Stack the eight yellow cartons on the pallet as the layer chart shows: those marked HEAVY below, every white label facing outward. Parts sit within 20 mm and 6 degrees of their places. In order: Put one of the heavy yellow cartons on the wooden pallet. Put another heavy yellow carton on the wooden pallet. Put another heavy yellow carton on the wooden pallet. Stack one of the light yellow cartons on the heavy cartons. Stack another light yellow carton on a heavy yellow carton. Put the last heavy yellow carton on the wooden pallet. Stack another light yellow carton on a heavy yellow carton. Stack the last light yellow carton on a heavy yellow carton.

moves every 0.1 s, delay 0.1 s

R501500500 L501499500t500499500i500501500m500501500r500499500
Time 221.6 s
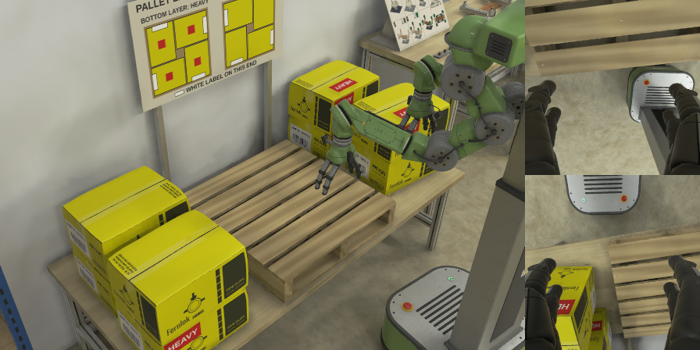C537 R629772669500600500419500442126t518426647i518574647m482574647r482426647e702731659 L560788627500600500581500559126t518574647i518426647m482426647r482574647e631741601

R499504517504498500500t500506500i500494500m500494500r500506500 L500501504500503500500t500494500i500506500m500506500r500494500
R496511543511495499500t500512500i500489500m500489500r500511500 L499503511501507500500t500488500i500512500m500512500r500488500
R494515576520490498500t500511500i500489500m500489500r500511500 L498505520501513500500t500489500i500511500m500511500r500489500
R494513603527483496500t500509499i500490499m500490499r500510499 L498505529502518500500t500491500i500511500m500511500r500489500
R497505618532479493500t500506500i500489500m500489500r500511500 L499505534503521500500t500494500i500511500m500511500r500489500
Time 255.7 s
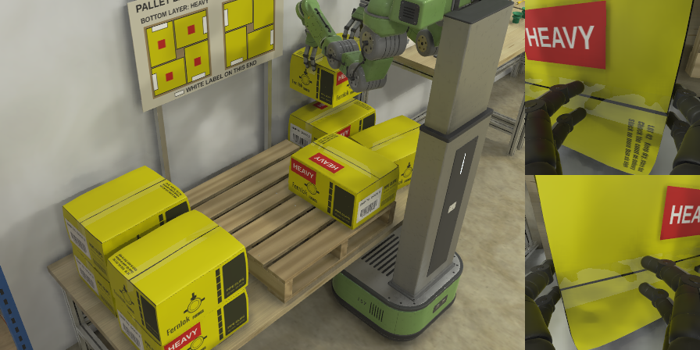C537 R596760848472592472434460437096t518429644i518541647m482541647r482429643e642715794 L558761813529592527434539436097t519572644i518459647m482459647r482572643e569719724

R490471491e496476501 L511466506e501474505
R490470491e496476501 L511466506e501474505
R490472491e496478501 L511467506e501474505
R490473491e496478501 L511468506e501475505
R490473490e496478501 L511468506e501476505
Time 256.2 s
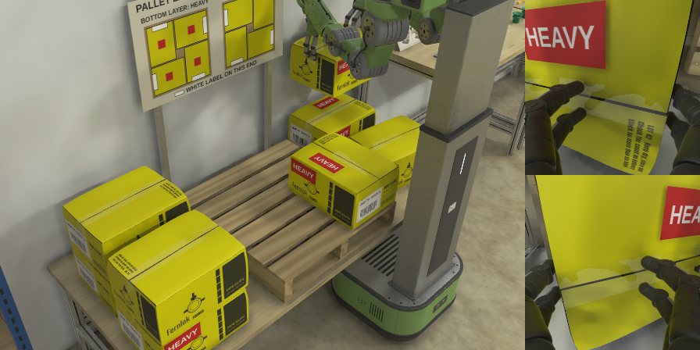C537 R596749848472592471434460437096t518429644i518541647m482541647r482429643e642704794 L558750813529592527434539436097t519572644i518459647m482459647r482572643e569707724

R490472490e496478501 L511468506e501476505
R490472490e496478501 L511468505e501476504
R489472491e496478501 L511467505e501475504
R489472491e496478502 L511467506e501475505
R490474491e496479501 L511468506e501476505
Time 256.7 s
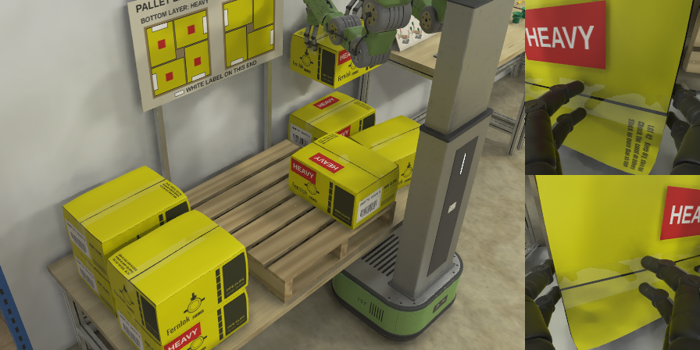C537 R596738848472592472434460437096t518429644i518541647m482541647r482429643e642693794 L558739813529592527434539436097t519572644i518459647m482459647r482572643e569696724

R490476491e496480501 L511471506e501478505
R490479490e496483501 L511474506e501480504
R490484490e496488501 L511479505e502484504
hold
hold
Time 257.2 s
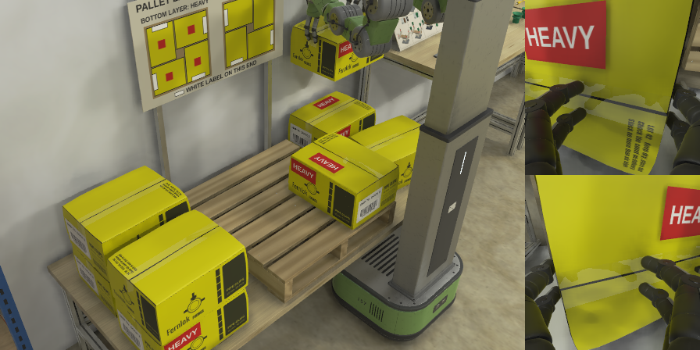C537 R596732848472592472434460437096t518429644i518541647m482541647r482429643e642686793 L558733812529592527434539436097t519572644i518459647m482459647r482572643e569689724

L511489506
hold
hold
R495500480 L517495495
R501509468e506512479 L523504483
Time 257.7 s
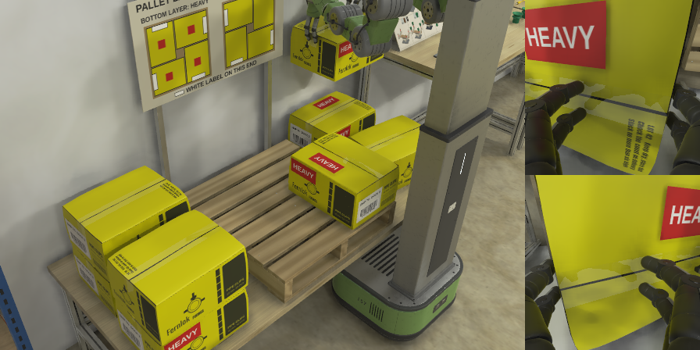C537 R597733847472592472434460437096t518429644i518541647m482541647r482429643e643687792 L559734812529592527434539436097t519572644i518459647m482459647r482572643e570690723

R507517458 L528512473
R509518453 L530513469e516526470
R511522451 L531517467
R510523453 L531518468
R510523454 L530518470
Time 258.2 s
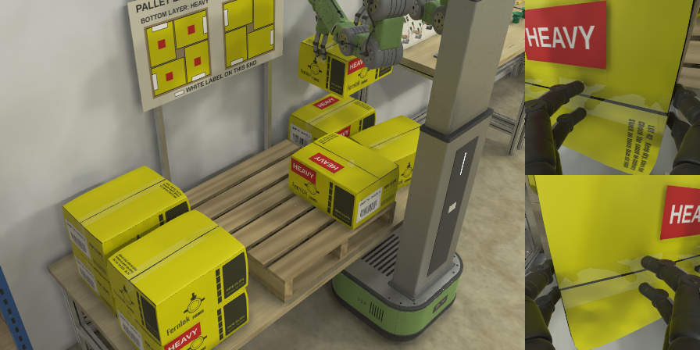C537 R606745828471592473434460436096t518429644i518541647m482541647r482429643e651699773 L569746793528592527434539436098t519573644i518459647m482459647r482573643e578704705

R509523456 L529517471
R507520459 L527514474
R504516464 L524509479
R499507475 L518501491
R494500486
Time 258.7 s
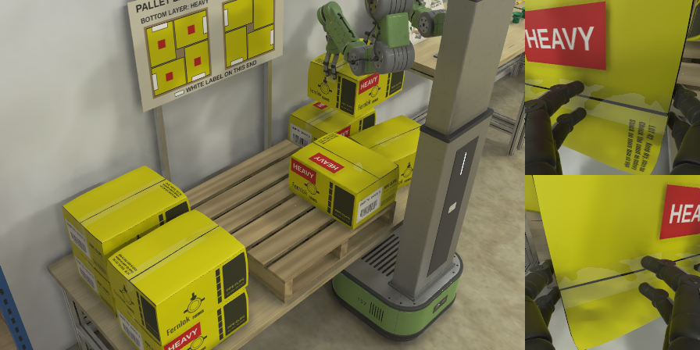C537 R614756813472592472434460436097t518428644i518541647m482541647r482428643e657707758 L577757778529592527434539436098t519573644i518459647m482459647r482573642e585711689

hold
hold
B500501501
B498508510
R491495490 B495522527
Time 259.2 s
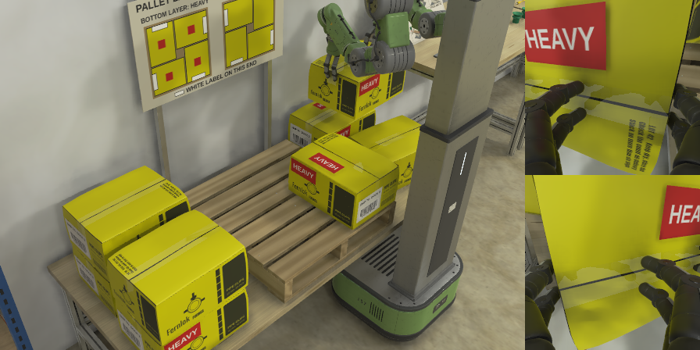C537 R613756813472592471435460436097t518428644i518541647m482541647r482428643e655707757 L576758778529592527434539435098t519573644i518459647m482459647r482573642e584711687

B491537545
B488548557
B486553562
L505489504 B487551560
B490541550
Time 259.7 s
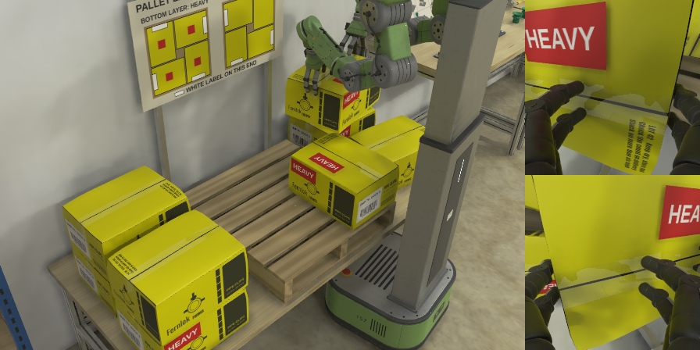C537 R576756782479592467448461424097t518428644i518541647m482541647r482428643e630707738 L547758740524592532448540424098t519573644i518459647m482459647r482574642e574711655

B493527533
B497511514
hold
hold
hold
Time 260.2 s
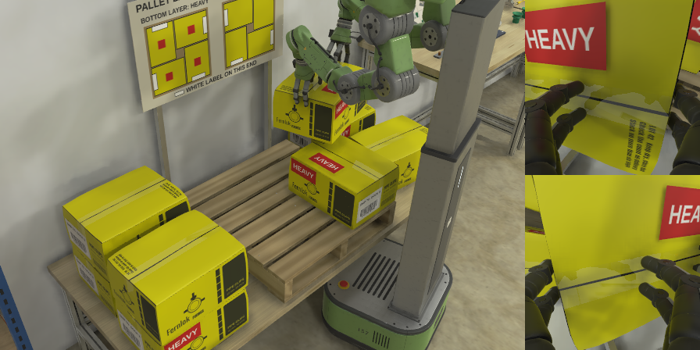C537 R569756775480591465453460422097t518428644i518541647m482541647r482428643e623707732 L542758731521592533452539421098t519573644i518459647m482459647r482574642e572711646

hold
hold
hold
hold
hold
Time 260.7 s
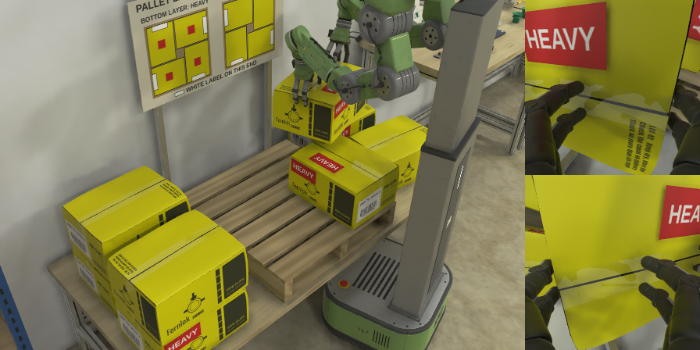C537 R567756773480592466453460421097t518428644i518541647m482541647r482428643e623707731 L541757729521592533453540421098t519573644i518459647m482459647r482574642e572711646

hold
R492497492 L504490512
R481496487498503502500 L490489509504502499500
R468494482498505502500 L474488506504504499500
R457494479499507503500 L460488505504506499500
